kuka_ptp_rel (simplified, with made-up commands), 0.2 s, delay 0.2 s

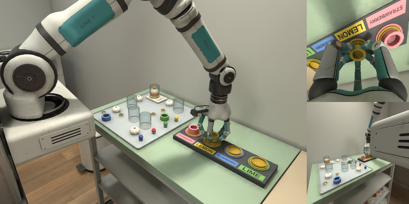R joints 16 48 93 0 39 -37, 613 -162 58, 0 0 -100, 94 34 0, 40, tips 0 -27 146, 26 -8 147, 16 23 146, -17 23 146, -27 -8 147. Torso joints 725. Base. Camera -27 -618 581, 54 71 -45, 80 -60 0

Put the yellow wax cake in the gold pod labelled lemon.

PTP_REL {A1 -0.06, A2 0.15, A3 -0.22, A4 0.00, A5 0.07, A6 0.06}
GRIP(25.0)
